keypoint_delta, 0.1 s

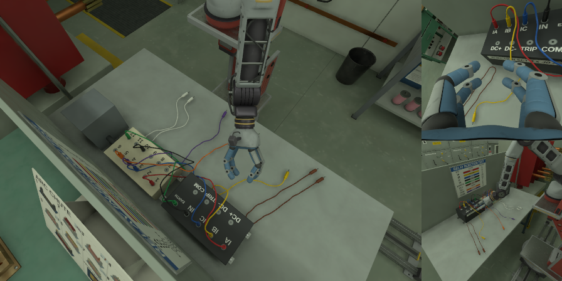R 108 644 208, 1 62 -78, -86 41 31, 40, tips 18 -28 147, 18 28 146, -18 28 146, -18 -28 146. Base. Camera 830, 1 89 45, 100 -1 0

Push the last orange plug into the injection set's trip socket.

R504490514511518514511527528t500500500i500500500m500500500r500500500
